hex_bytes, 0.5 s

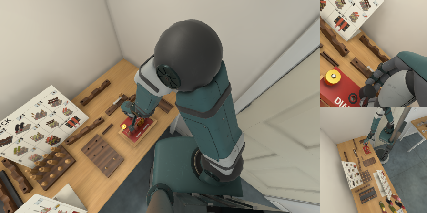R -155 700 298, 0 100 0, -78 0 63, 20, tips 15 29 124, 24 64 125, 6 63 125. Base. Head 4 64. Camera 929, 0 90 44, 100 0 0

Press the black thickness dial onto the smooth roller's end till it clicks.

85D7BF8B77FF80C7DBF1E800800800800800800800800800800800800800800
